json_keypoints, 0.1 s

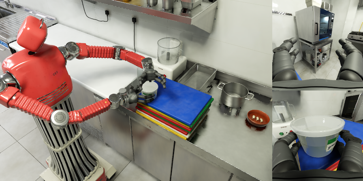R 531 408 186, 45 89 -9, 89 -45 0, 97, tips 18 -56 147, 18 57 147, -18 54 147, -18 -52 147. L 631 316 354, 68 -73 9, -73 -68 0, 115, tips 19 66 146, 18 -65 147, -18 -65 147, -18 65 147. Camera 1183 -477 1117, -50 59 -64, 78 62 -4
{"right": {"points": [477.3, 301.3, 196.6, 478.8, 434.4, 186.2, 583.2, 381.9, 186.0], "thumb": [17.5, -55.7, 147.3], "index": [18.4, 57.1, 146.9], "middle": [-18.4, 53.8, 147.0], "ring": [-18.4, -51.9, 147.0]}, "left": {"points": [549.6, 403.1, 344.1, 581.6, 269.6, 354.3, 680.5, 361.5, 354.5], "thumb": [18.8, 65.9, 146.3], "index": [18.4, -65.1, 146.9], "middle": [-18.4, -65.3, 146.7], "ring": [-18.4, 65.3, 146.7]}}

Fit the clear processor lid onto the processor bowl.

{"right": {"points": [477.4, 301.0, 197.1, 485.7, 430.7, 186.8, 576.6, 385.0, 186.6], "thumb": [17.3, -30.6, 147.3], "index": [20.4, 15.2, 142.9], "middle": [-16.4, 13.8, 142.0], "ring": [-16.4, -13.0, 141.9]}, "left": {"points": [550.1, 402.6, 344.9, 582.1, 269.0, 354.6, 680.9, 360.8, 354.8], "index": [18.4, -65.5, 147.0], "ring": [-18.4, 65.7, 146.8]}}
